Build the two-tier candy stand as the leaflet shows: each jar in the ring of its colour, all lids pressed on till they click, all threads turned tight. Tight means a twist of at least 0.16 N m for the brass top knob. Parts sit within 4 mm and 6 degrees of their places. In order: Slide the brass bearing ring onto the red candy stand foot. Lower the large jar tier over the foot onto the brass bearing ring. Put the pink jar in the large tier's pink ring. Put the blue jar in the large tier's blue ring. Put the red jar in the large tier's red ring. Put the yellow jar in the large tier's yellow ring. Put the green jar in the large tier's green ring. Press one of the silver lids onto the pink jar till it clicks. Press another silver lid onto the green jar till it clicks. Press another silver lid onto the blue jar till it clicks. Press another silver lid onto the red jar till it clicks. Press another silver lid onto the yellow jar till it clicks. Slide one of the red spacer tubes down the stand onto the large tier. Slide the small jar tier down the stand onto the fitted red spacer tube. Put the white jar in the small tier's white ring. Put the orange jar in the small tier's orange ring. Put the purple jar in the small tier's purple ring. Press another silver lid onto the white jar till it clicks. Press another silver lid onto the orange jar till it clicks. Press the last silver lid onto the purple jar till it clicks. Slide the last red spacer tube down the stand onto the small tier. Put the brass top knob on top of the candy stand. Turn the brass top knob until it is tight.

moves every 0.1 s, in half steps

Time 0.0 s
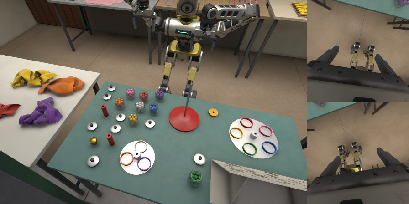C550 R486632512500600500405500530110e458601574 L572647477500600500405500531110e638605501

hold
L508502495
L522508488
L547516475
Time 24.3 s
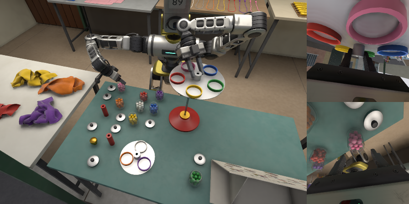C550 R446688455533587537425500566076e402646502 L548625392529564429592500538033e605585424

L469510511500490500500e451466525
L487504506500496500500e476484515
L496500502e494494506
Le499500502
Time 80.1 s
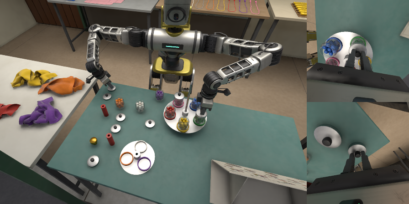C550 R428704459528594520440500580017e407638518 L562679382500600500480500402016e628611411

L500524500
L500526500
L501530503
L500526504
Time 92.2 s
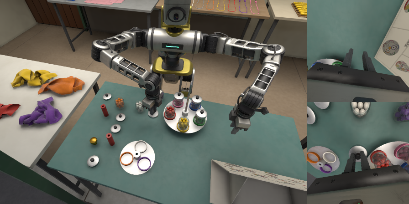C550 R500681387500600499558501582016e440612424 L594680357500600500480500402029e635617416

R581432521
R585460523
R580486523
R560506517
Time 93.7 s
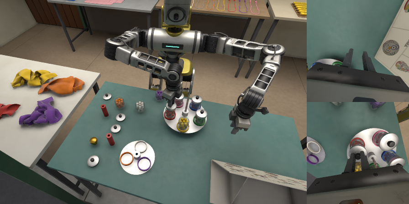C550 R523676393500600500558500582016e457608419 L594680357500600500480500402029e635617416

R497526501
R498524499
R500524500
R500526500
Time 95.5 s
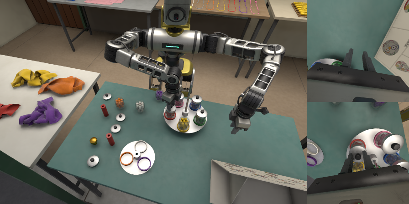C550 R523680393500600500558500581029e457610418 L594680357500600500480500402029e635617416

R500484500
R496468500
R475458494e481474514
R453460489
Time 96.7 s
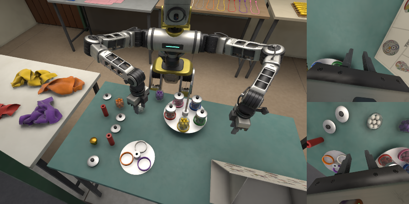C550 R480675384500600500558500581041e428612433 L594680357500600500480500402029e635617416

R407548479e461522527
R411554479
R415558481
R416560482
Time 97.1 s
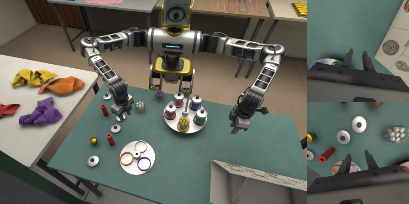C550 R461687380500600501558499582041e420618438 L594680357500600500480500402029e635617416

R425556483
R438550486
R458540492
R477528495
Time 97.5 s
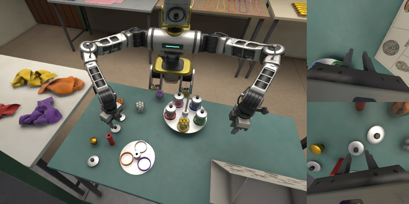C550 R447698377500600501558500582041e417624440 L594680357500600500480500402029e635617416

R490514496
hold
hold
hold
hold
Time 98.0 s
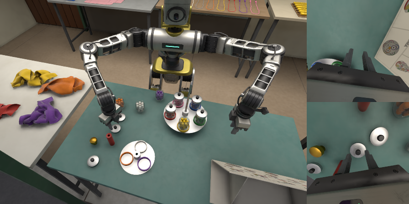C550 R446699377500600500558500582041e417625440 L594680357500600500480500402029e635617416

R502514501498502499500
R501528503
R498532503
R499524502
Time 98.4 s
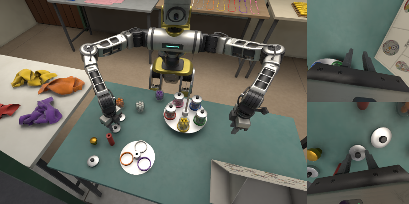C550 R446705377500600500559500581041e417627440 L594680357500600500480500402029e635617416

R500514500
hold
hold
R500500500500500500468
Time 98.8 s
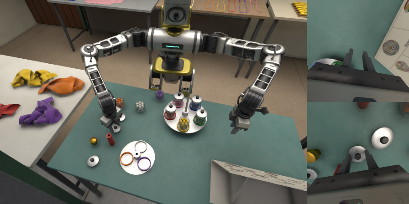C550 R446706377500600500559500581040e417628440 L594680357500600500480500402029e635617416

hold
hold
hold
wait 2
R504484500
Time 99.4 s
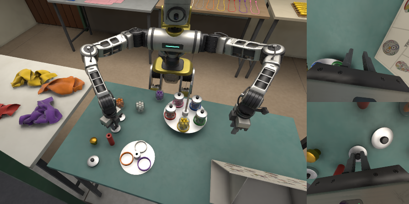C550 R446706377500600500559500581016e417628440 L594680357500600500480500402029e635617416

R512466500
R536450499e509470494
R560442498
R578438497
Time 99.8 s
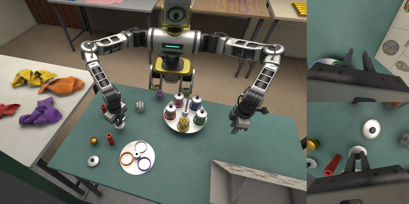C550 R455695377500600500559500581016e419623438 L594680357500600500480500402029e635617416

R585440497
R589442498
R590446496
R592450497
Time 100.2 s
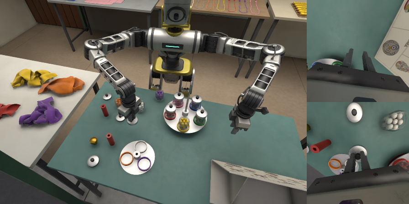C550 R474682376500600500559500581016e427617432 L594680357500600500480500402029e635617416

R593452495e553472469
R595458496e561472468
R599464497e565478468
R601472498e570484469
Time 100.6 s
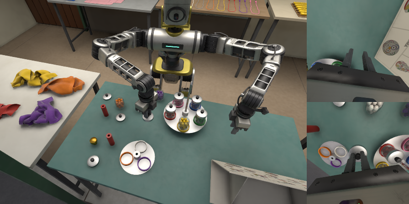C550 R495674375500600500559500581016e440611424 L594680357500600500480500402029e635617416

R602478496e576488470
R604484497
R605492496
R605498496
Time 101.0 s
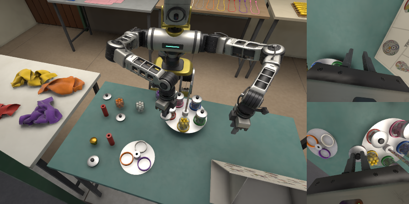C550 R518671374500600500559500581016e458610418 L594680357500600500480500402029e635617416

R602502496
R592504497
R578506497
R555510499
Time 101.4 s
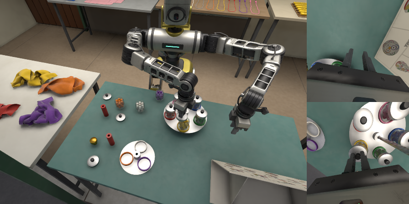C550 R536672373500600500559500581016e476612415 L594680357500600500480500402029e635617416

R533512500
R515508498
hold
hold
hold
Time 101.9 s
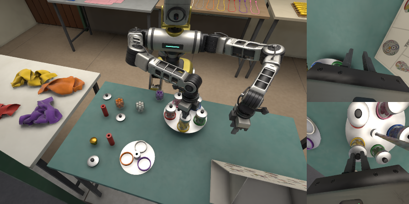C550 R539673373500600500559500581016e480614415 L594680357500600500480500402029e635617416

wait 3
R500512500
R499524502
R499528502
R498526499
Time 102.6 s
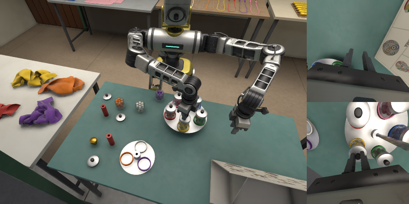C550 R539677373500600500559500581016e480616415 L594680357500600500480500402029e635617416

R500524500
R500524500
R501526503
R500530504
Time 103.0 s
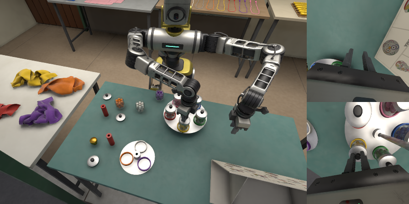C550 R539680373500600499559501581016e480617414 L594679357500600500480500402029e635617416

R500528504
R501526503
R501514503
R500502504
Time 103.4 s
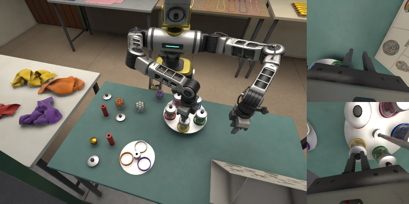C550 R539680373501600500559500581016e480617414 L594680357500600500480500402029e635617416

R500500504
R501500503
hold
hold
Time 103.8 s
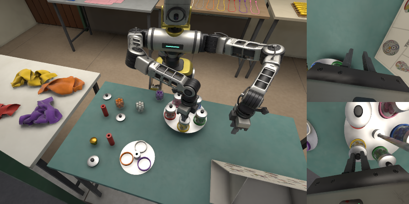C550 R539680373500600499559501581016e480617414 L594680357500600500480500402029e635617416

R500502500501500498513
hold
hold
hold
R500500500
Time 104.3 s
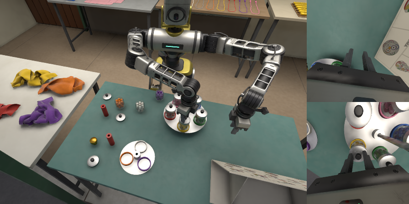C550 R539680373501600500559500581029e480617414 L594680357500600500480500402029e635617416

R500484500
R496466500
R473458502494498494500
R444462502491496487500
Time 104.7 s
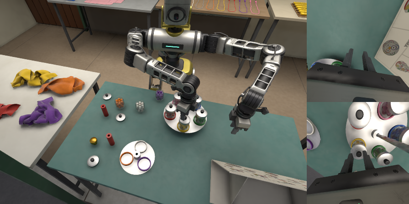C550 R537674374502600498558500581029e476614415 L595680357500600500480500402029e635617416

R416474501488494481500
R402486502487494480500e363486529
R395494504485494479500
R395498504486494477523
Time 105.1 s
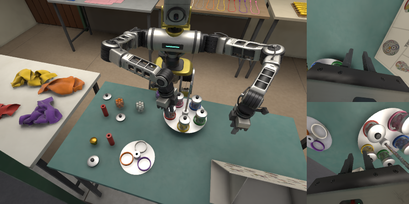C550 R517670374517598488555501584029e448611421 L594680357500600500480500402029e635617416

R393502501488492478500
R393506493488492478500
R394508487488494478500
R396510481488494478500
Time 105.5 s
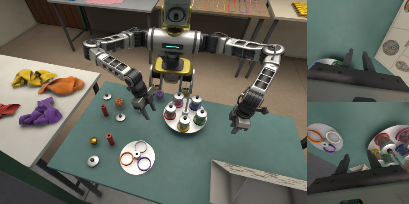C550 R494671373534592480550500587052e424618434 L594680357500600500480500402029e635617416

R397514475488494478500
R399516469488494478500
R400518463489494476500e465536544
R404522458487494475500
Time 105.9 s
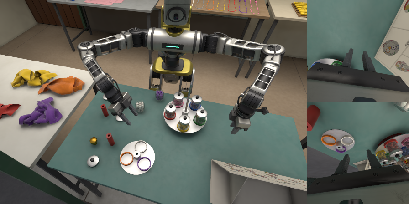C550 R472674367550583474546500589052e413628446 L594680357500600500480500402029e635617416

R405524456486494477500
R409526456488492478500
R416526461490492479500
R430526465491494480500
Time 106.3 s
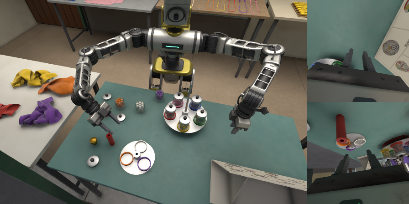C550 R453679358565570470542500591052e412637446 L594680357500600500480500402029e635617416

R450524475494496487500
R471520486495498492500
R487512494
hold
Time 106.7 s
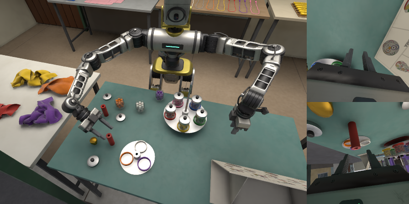C550 R445683355571564469540500592052e415641443 L594680357500600500480500402029e635617416

hold
hold
hold
R500510500
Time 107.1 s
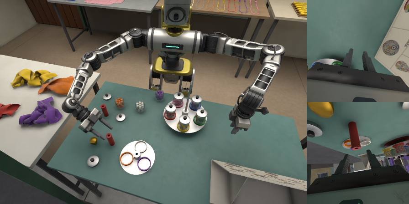C550 R445684355570564469540500592052e415641443 L594680357500600500480500402029e635617416

R500522500
R500532500
R503536499
R503530499
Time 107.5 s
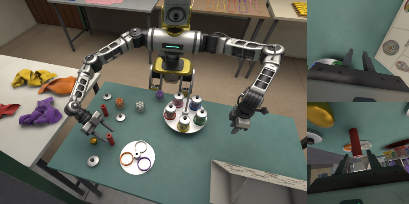C550 R445690355570564469540500592052e416644442 L594680357500600500480500402029e635617416

R500520500
R500510500
hold
hold
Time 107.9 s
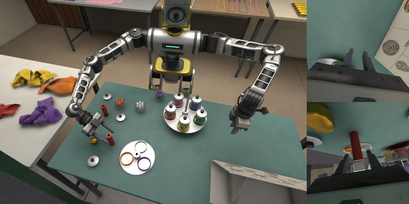C550 R445692355570564469540500592052e417645442 L594680357500600500480500402029e635617416

R500500500500500500471
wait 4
R500500500500500500494
hold
hold
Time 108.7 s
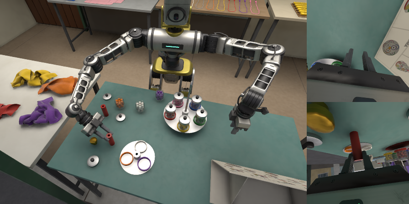C550 R445692355570564469540500592027e417645442 L594680357500600500480500402029e635617416

R503482502
R510462504
R522436510500496500500
R537418516500494500500
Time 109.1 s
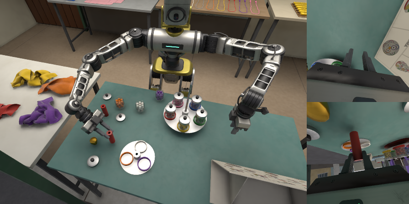C550 R448685356570564470539500592027e415642444 L594680357500600500480500402029e635617416

R551410521500494500500
R556408524500492500500e488460511
R559410523501492498500e492456509
R560410524501492498500e497458505
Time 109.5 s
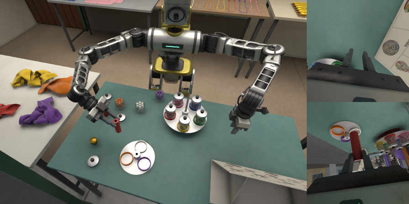C550 R459665360572564474534500594027e412633446 L594680357500600500480500402029e635617416

R560410524500492500500e501468498
R560408524500494500500e503466499
R560412524500494500500e507466493
R560410524498492499500e511462490
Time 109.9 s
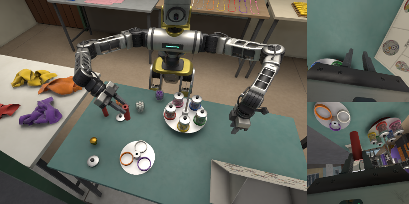C550 R472646366573565477530500595027e413626446 L594680357500600500480500402029e635617416

R560412524499492497500
R562414525501494498500
R568418527500492500500
R573424530500492500500
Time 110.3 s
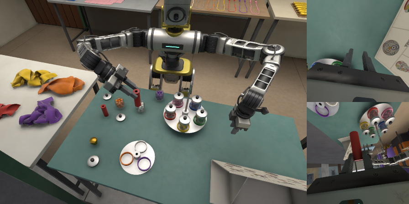C550 R486628371574564481524500597027e417617443 L594680357500600500480500402029e635617416

R581434533500494500500
R587442534500494500500
R591454536500492500500e531464482
R595466537501492498500e533464481
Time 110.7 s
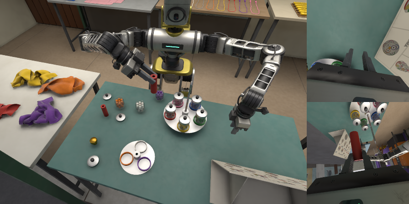C550 R505615378575565485519500598027e423609438 L594680357500600500480500402029e635617416

R598478539499494497500
R602488541498494499500
R602496541500494500500
R600500540500492500500
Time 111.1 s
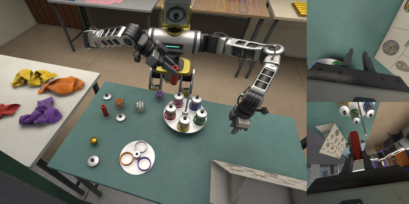C550 R527612387576565489515500599027e431604433 L594680357500600500480500402029e635617416

R591504536
R578506531498494499500
R554508523
R534510514501498498500
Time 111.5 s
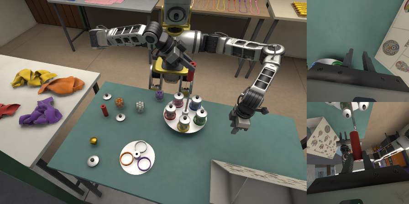C550 R543614393576564492510500599027e440600429 L594680357500600500480500402029e635617416

R515508507
hold
hold
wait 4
R500502500
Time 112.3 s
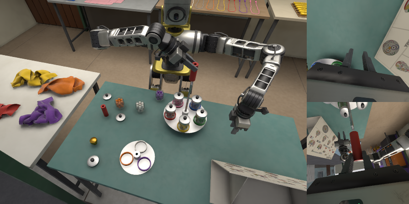C550 R545615394576564492510500599027e441601428 L594680357500600500480500402029e635617416

R501506498
R501510498
R500512500
R500512500
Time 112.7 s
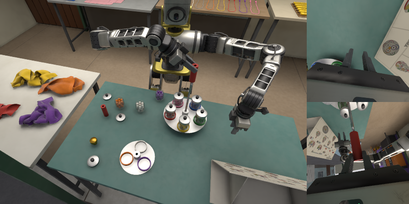C550 R545617394576564492510500599027e441601428 L594680357500600500480500402029e635617416

R500510500
R500510500
R499512502
R500512500
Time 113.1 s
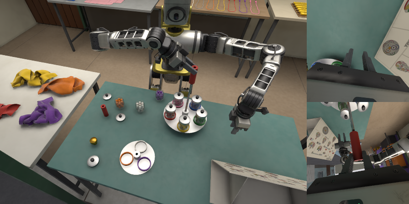C550 R545619394576564492510500599027e440602428 L594680357500600500480500402029e635617416

R500510500
R500510500e499498502
R500512500e498498503
R500510500
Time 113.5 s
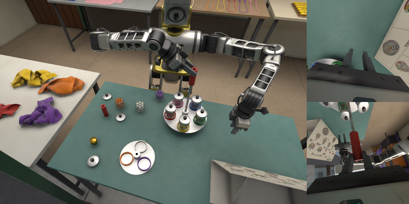C550 R546622394576564492510500599027e440603428 L594680357500600500480500402029e635617416

R500506500
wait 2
R500500500
hold
R500502500
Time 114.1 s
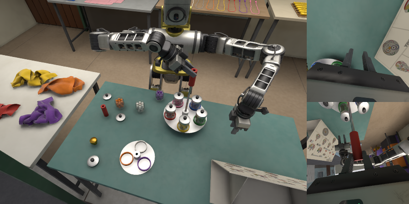C550 R546623394576564492510500599027e440603428 L594680357500600500480500402029e635617416

R500516500
R500534500
R500556500
R500574500
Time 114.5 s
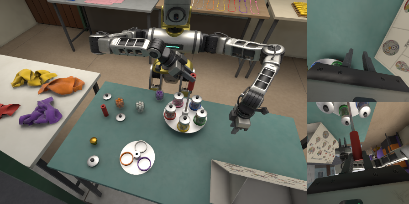C550 R546632394576564492510500599027e439606427 L594680357500600500480500402029e635617416

R500586500
R500590500
R500590500
R500590500
